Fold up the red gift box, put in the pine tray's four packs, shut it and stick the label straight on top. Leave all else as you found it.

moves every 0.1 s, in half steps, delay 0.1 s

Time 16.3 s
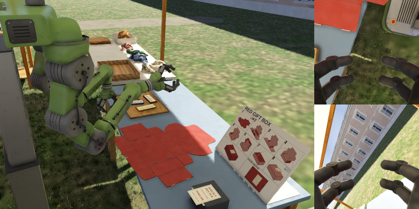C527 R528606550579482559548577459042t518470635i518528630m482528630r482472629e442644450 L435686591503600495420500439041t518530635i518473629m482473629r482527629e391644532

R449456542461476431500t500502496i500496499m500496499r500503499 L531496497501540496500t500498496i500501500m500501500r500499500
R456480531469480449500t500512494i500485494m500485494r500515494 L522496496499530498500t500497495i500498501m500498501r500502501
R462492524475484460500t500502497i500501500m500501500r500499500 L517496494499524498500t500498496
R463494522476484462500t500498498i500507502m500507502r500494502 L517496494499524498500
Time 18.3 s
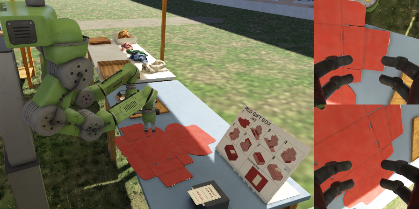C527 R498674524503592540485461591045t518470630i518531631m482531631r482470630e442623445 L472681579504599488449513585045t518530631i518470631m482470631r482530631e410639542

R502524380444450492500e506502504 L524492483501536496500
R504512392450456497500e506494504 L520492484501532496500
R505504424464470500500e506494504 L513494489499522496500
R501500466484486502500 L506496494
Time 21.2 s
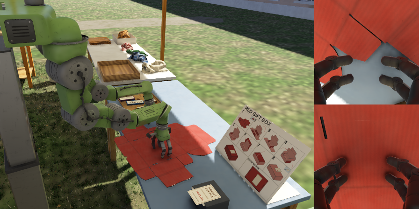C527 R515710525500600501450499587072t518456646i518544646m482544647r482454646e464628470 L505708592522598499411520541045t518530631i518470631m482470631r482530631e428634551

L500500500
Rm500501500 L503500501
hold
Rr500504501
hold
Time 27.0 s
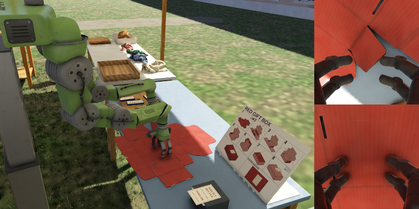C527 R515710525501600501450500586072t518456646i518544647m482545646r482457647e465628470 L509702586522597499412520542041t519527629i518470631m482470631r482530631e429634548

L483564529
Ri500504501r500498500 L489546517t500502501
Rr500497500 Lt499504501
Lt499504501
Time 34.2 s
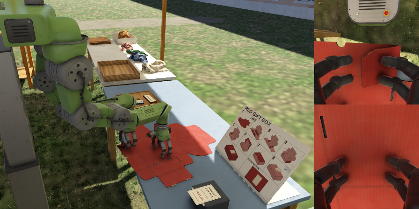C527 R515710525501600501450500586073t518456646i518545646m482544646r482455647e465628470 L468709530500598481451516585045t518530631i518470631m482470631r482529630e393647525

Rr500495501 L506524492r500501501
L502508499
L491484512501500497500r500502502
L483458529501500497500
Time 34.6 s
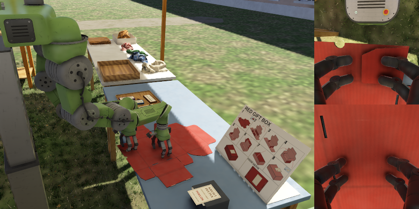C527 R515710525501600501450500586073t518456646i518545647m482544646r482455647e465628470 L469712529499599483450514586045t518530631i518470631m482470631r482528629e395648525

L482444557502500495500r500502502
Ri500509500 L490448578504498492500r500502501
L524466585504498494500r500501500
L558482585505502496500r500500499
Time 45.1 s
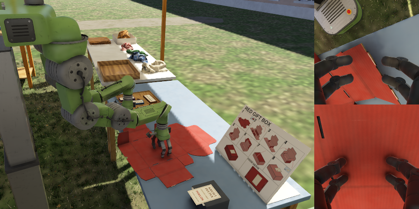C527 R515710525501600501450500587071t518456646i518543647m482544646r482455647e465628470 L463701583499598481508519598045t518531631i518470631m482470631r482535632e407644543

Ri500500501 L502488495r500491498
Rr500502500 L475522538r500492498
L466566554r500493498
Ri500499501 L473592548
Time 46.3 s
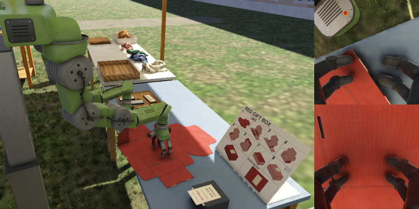C527 R515710525501600501450500587071t518456646i518544646m482544646r482456646e464628470 L460713588498598479509521597045t518531631i518470631m482470631r482530631e408644547

L515498471503500501500
Rr500500501 L514484474508500499500
L513472478514500497500
L512452479510500499500r500497499
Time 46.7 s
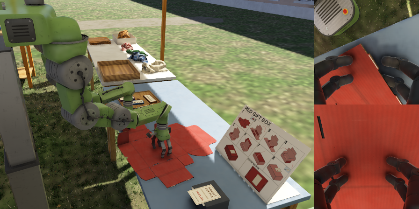C527 R515710525501600501450500587071t518456646i518543646m482544646r482456646e465628470 L463711584499599484509516598045t518531631i518470630m482470631r482532631e407645543

Ri500502501 L512436479
L516426473r500498499
L521422463r500498499e511492496
L529422451e515492495
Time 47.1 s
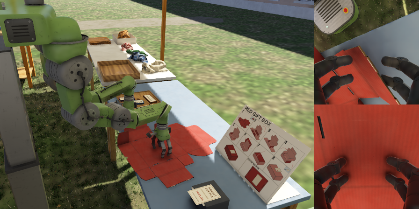C527 R515710525501600501450500587072t518456646i518544646m482544646r482456647e464628470 L466698578499599487509513599045t518531631i518470631m482470631r482531631e406645540

Re500506500 L534428441e518484491
Ri500503501 L541438430
Ri500503502 L548446421r500498499
L551462412
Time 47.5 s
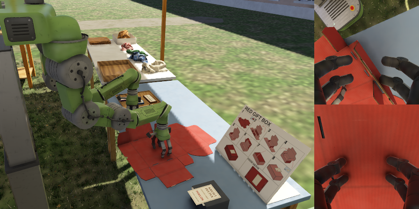C527 R515710525501600501450500587072t518456646i518544646m482544646r482456647e465628470 L473684565499599488509512599045t518531631i518470631m482470631r482530631e409642537

L550476414
L531490444
L512496481
Ri500503501r500499501 L501498497
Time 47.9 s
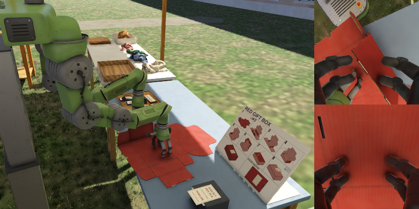C527 R515710525500600501450499587072t518456646i518544647m482544646r482457647e465628470 L481679551499599488509512599045t518531631i518470631m482470631r482530630e413639534

Lr500499500
L500500500
Rr500498500
Ri500504500
L495494510
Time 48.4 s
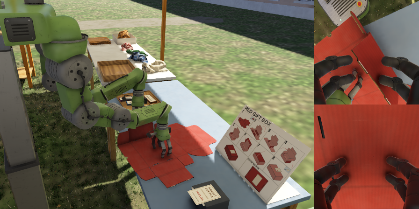C527 R515710525500600501450499587072t518456646i518544647m482544646r482456647e465628470 L481679551499599487509513599045t518531631i518470631m482470631r482530630e413638534

L485482529r500500501
Rr500498501 L478470540
L474462541
L495464523503488501500t500504504i500493506m500494506r500507507
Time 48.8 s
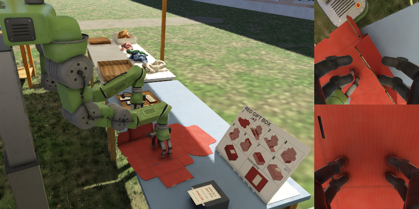C527 R515710525500600501450500587072t518456646i518544646m482544646r482456646e464628470 L479675556499599487509513599045t518531631i518470631m482470631r482530631e412636535

Ri500504501 L531478491508466504500t500508510i500489513m500488513r500512513
R495500491500506500500t500505494i500495493m500494493r500505493 L561490468512448504500t500511515i500489514m500488514r500512514
R498470488504516501500t500509488i500489485m500488485r500511485 L571494460516440503500i500492510m500492510r500508509
R522452479510526499500t500512485i500487485m500488485r500512485 L566504459516440503500
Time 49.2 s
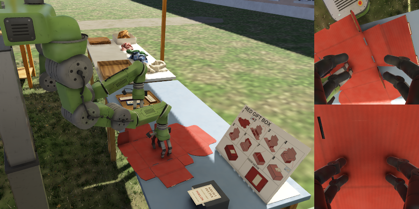C527 R515710525500600501451500587071t518457645i518544646m482543645r482457646e464628469 L483670557500600491487509599064t518539641i518459642m482458642r482541643e416632535

R559458462512536498500t500510493i500497501m500497501r500503501 L554518462513448502500
R584482451514540497500t500510498i500487500m500488500r500513500 L544546467508464499500
R600502447514540497500t500496503i500498497m500498497r500502497 L536580476504484499500t500502499
R606516445514538497500t500495499i500500493m500500493r500500493 L529608485
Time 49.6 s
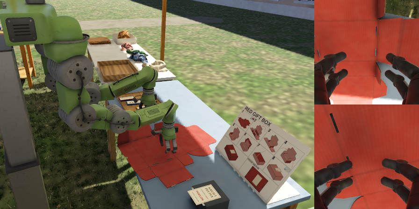C527 R526703518503600509473492596045t518471634i518532638m482532637r482468638e466627464 L496675549499600500452499588071t518543647i518455647m482456647r482544646e424631532

R608516447513536495500t500498496i500505495m500504495r500496495 L524618489
R598514448511534496500t500502497i500502499m500503499 L516614492
R585512453511532496500t500502498 L508600493501500496500
R560508466509524497500 L504580492
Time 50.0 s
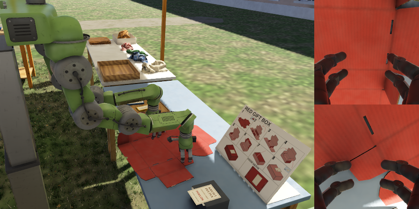C527 R548706507507598517499483599046t518469631i518531631m482530630r482470630e477625461 L502698547498600501451498587073t518544646i518455647m482456647r482544646e427636532

R528502484 L501560496
L497538499
hold
hold
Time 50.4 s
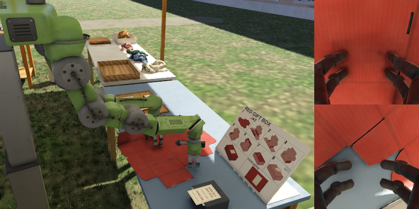C527 R557707503510597520509479597045t518469631i518530631m482531631r482470630e483624460 L503710546500600500451500587072t518544646i518456646m482456646r482544646e428637531

Le509478501
L494516500
hold
hold
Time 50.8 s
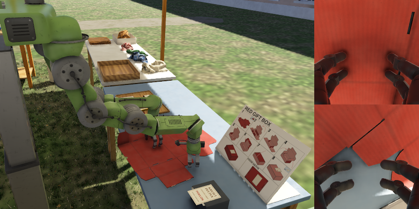C527 R556707503511597520509479597045t518469631i518530631m482531631r482470630e483624460 L503710546501600500451500587072t518544646i518456646m482456646r482544646e428637532

Lr500500501
Li500500501
R501500502
hold
Lm500499500
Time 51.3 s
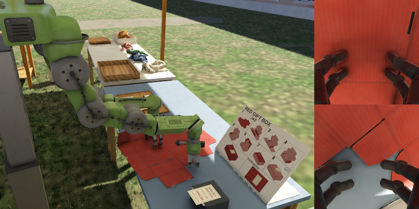C527 R556707503511597520509479597045t518469631i518530631m482531631r482470630e483624460 L503710546501600500451500587072t518544646i518456646m482456646r482544646e428637532

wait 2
R499518504 Lr500500501
R499536509 Li500500502m500499501
R497534510
R496522508
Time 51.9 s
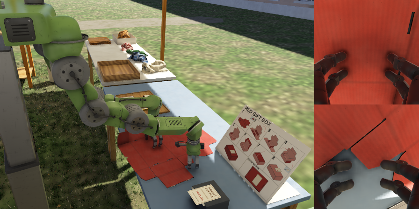C527 R556711504510597520509479597045t518469631i518530631m482531631r482470630e484624461 L503710546501600500451500587072t518544646i518456646m482456646r482544646e428637532

R494510508
R491508510 Li500499501m500498500
R493508511
R494508508
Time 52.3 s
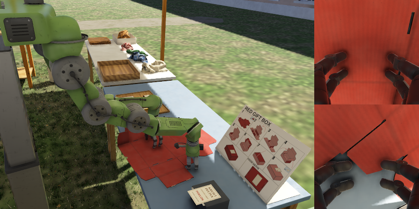C527 R556713505511597520509479597044t518470630i518530631m482531631r482470630e485624462 L503710546501600500451500587072t518544646i518456647m482456647r482544647e428637532

R496506506
R493504505
R495502504t500501502
R495500504
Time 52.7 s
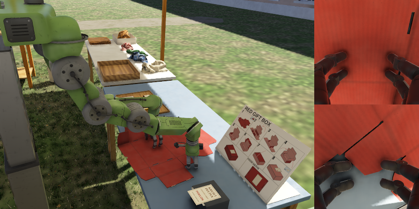C527 R556713506511598519509480598046t518469630i518530631m482531631r482470630e485624463 L503710546500600500451500587072t518544646i518456647m482456647r482544647e428637532

R495494504 Li500498501
R495486504
R494472506500502500500
R491462512t500504499
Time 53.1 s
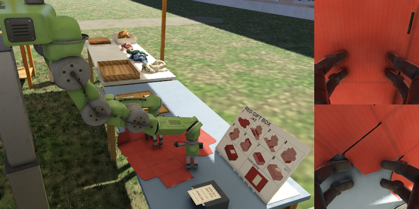C527 R555712506511597520508479598047t518467632i518530631m482531631r482470630e484624462 L503710546500600500451500587072t518544646i518456647m482456647r482544647e428637532

R489462517t500504498
R488466519t500505498
R485470522t501506498
R487476522t501506498
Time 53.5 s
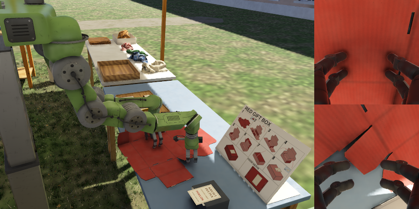C527 R554704508511597519509480598047t518467632i518530631m482531631r482470630e481623462 L503710546500600500451500587072t518544646i518456647m482456647r482545647e428637532

R500498500
R514524474t500505499 Li500497500m500499499
R520550465
R517564471t499499501
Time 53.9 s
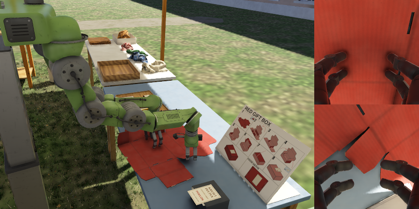C527 R554703508510598519509480598042t519472630i518530631m482531631r482470630e481623462 L503710546501600500450500587073t518544646i518456647m482455647r482544647e428637532

R508546482t500497501 Lr500501500
R502516493t500497501 Lm500501500
L492516501
R498500501t500499500 Li500498502m500501501
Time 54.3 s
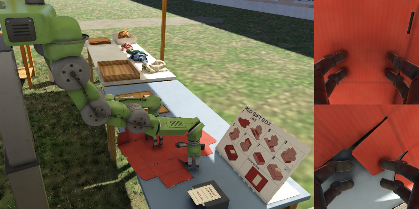C527 R557712504510598520509479597043t519471631i518530631m482531631r482470630e485624461 L503710546500600501450500587073t518544646i518456646m482455646r482544646e428637532

hold
R499502503
R495506510 Lm500501501
R492512518 Lr500501501
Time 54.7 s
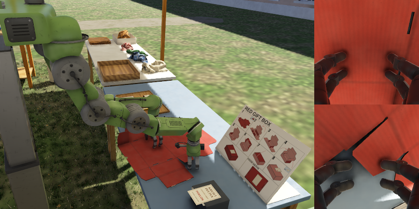C527 R557712504511597520509479597044t519470631i518530631m482531631r482470630e484624461 L503710546501600500450500587073t518544646i518456646m482455646r482544646e428637532

R487508524
R484500527500498500500
R482490528494492500500
R484478527489488500500
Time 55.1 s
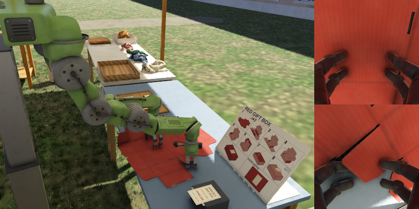C527 R554713508510598519509480597044t519470630i518530631m482531631r482470630e484624463 L503710546501600500450500587072t518544646i518456647m482456647r482544646e428637532

R485464529492486501500
R480456528496486501500
R478454533501486502500
R474460541501486502500
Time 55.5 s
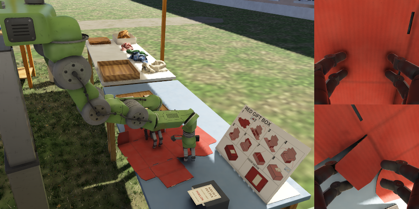C527 R551706514509598515499485599045t519469631i518530631m482531631r482470630e482622466 L503710546501600500451500587072t518544646i518456647m482456647r482544646e428637532

R472472546500486500500
R470482547500488500500
R471496544501490502500 Lm500501500
R474508541501488502500
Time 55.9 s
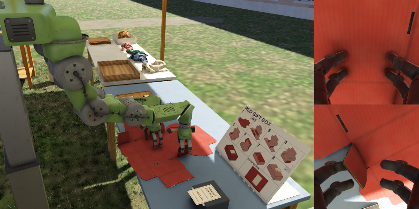C527 R545700523507598516490484598045t519469631i518530631m482531631r482470630e479620469 L503710546501600500450500587072t518544646i518456647m482456647r482544647e428637532

R474524535501472502500
R474532528503452503500t499501500 Lr500501501
R474536522503448503500
R477534519501456502500
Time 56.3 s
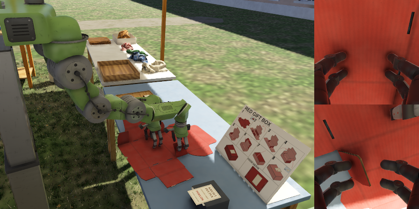C527 R539704531502598518470484594045t518469630i518530631m482531631r482470630e480620474 L503710546501600500450500587072t518544646i518456647m482456647r482544647e428637532

R482536515497474499500
R489534512494492496500
R494526508
R499508503 Li500497501
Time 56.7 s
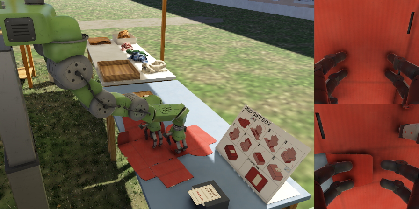C527 R535712534499599516451485586044t518470630i518530631m482531631r482470630e482619478 L503710546501600500451500587072t518544646i518456647m482456647r482544647e428637532

R505482485500500500500
R513456466 Lm500501499
R515442440501500502500t501499501
R501448415499500503500
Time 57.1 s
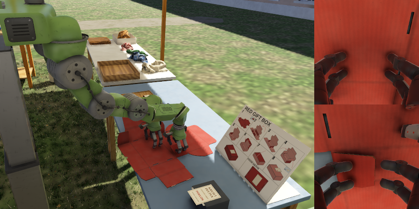C527 R537708531500599515450487586044t518470630i518530631m482531631r482470630e481620476 L503710546501600500451500587073t518544646i518455647m482456647r482544647e428637532

R465466406496500506500 Lm500499500
R427484409494498508500
R414500408495488510500 Lr500502500
R417508404497478510500
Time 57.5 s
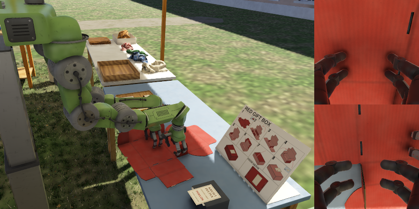C527 R530700513497599514450486586045t519470631i518530631m482531631r482470630e469625462 L503710546500600500451500587073t518544646i518455647m482456646r482544647e428637532

R424516400501464508500e427528437
R429520396502454506500e430526440
R430524393502450506500e430522446
R433524394502450506500 Li500498501r500502501
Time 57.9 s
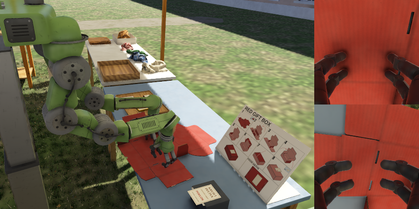C527 R513703492489599512432484571045t519470631i518530631m482531631r482470630e453631448 L503710546500600500451500587073t518544646i518455647m482456646r482544646e428637532

R438524403502454506500
R448518421502462506500 Lr500502501
R469510454499476504500
R488504483
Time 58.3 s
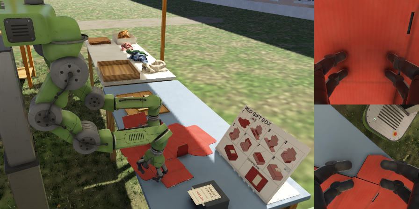C527 R500708472482598511413480545045t519470631i518530631m482531631r482470630e440634440 L503710546501600500450500587072t518544646i518456647m482456646r482544647e429637532

hold
hold
R498518507
R495534510
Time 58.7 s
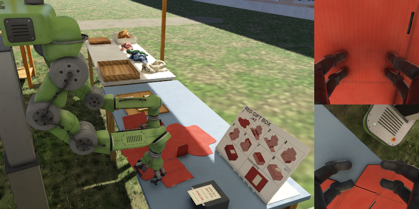C527 R498708470481598509411479541045t519470631i518530631m482531631r482470630e439634439 L503710546500600500451500587072t518544646i518456647m482456646r482544647e428637532

R494534508
R496522508499502498500 Lr500503500
R495510510 Li500498500
R489508512r500499501
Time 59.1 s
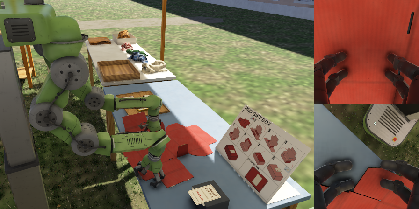C527 R498714472482598509412480542044t519470630i518530631m482531631r482470630e439635440 L503710546501600500451500587072t518544646i518456647m482456646r482544647e428637532

R491508512
R492506507
R494504506
R493504505 Lm500500501
